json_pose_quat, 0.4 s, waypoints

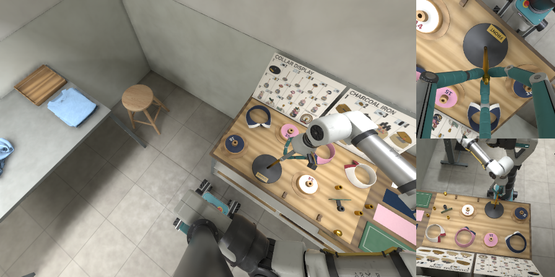R 427 -129 287, 0 1 -100, -16 99 1, 8, tips 0 -9 199, 9 5 200, -10 4 200. Base. Camera 64 25 1037, 29 21 -93, 58 -82 -1
{"arm": {"position": [0.427, -0.129, 0.287], "rotation": [0.001, -0.078, 0.997, 0.003], "gripper": 0.008, "thumb": [0.000, -0.009, 0.199], "index": [0.009, 0.005, 0.200], "middle": [-0.010, 0.004, 0.200]}, "base": [0.000, 0.000, 0.000]}

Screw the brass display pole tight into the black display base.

{"arm": {"position": [0.426, -0.129, 0.287], "rotation": [0.001, -0.019, 1.000, 0.003], "gripper": 0.000, "thumb": [0.000, -0.005, 0.198], "index": [0.003, 0.003, 0.197], "middle": [-0.002, 0.001, 0.197]}}
